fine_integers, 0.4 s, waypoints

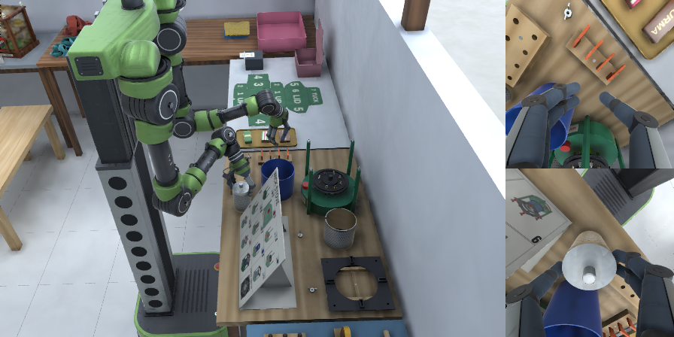R 299 40 103, 0 0 -100, -77 64 0, 68, tips 0 -44 145, 12 40 147, -12 41 147. L 469 292 150, 0 -1 -100, 79 61 -1, 28, tips 0 23 145, 12 -22 147, -12 -22 147. Base. Camera 355 -1271 1327, 0 76 -65, 100 -3 -4
29918,3989,10326,13262,-28470,-3,6779,0,-4411,14540,1151,4024,14685,-1151,4133,14679,46869,29170,14968,-13887,-28171,96,2776,0,2277,14541,1151,-2215,14658,-1151,-2203,14682,0,0,0

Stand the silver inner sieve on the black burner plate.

29918,3989,10926,13271,-28503,-18,4964,0,-2396,14242,1151,2510,14473,-1151,2559,14465,46772,29217,14899,-13888,-28172,95,2809,0,2297,14498,1152,-2207,14663,-1151,-2193,14687,55,-19,-1
